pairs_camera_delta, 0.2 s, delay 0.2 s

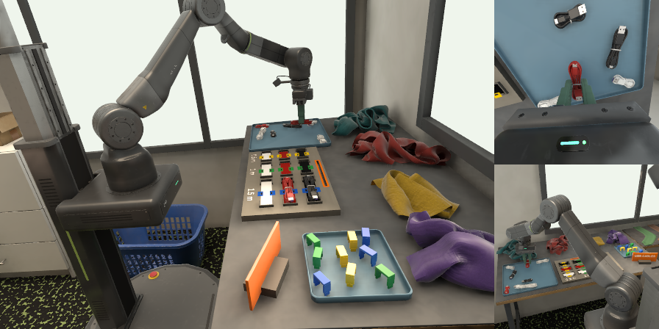R 209 -174 1211, 12 90 41, 26 -43 87, 18. Base. Camera 433, -11 -90 -41

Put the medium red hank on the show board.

position x=-23 y=+27 z=-66 rotation rx=+2.0 ry=+14.9 rz=+6.9 grip=-18 | base forward=+0 left=+0 turn_left=+0.0
